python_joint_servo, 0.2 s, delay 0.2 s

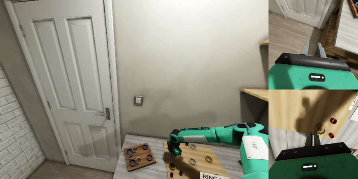R joints 69 71 -107 89 82 -54 122, 490 -530 843, -2 -1 -100, -99 17 1, 7. L joints 38 58 -92 125 -6 -52 76, 434 189 863, 63 -27 -73, -40 -91 -1, 30. Torso joints 774. Base. Camera 139 -39 1605, 85 -38 -35, -41 -91 0
right.servo_j([1.212, 1.232, -1.871, 1.558, 1.431, -0.949, 2.134])
right.gripper.move(0.007)
left.servo_j([0.662, 1.009, -1.611, 2.179, -0.113, -0.901, 1.319])
left.gripper.move(0.030)
torso.move(0.774)
base.move(0.000, 0.000, 0.000)

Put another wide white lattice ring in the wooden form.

right.servo_j([1.201, 1.358, -1.905, 1.455, 1.564, -0.879, 2.168])
right.gripper.move(0.008)
left.servo_j([0.663, 1.010, -1.611, 2.180, -0.110, -0.902, 1.318])
torso.move(0.773)
